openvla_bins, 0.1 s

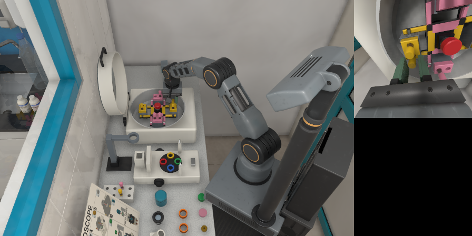R -21 -95 1529, 1 66 75, -100 3 -1, 25. Base. Camera 1228, 0 -67 -75

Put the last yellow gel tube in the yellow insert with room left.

127 127 114 126 128 128 67 128 128 128
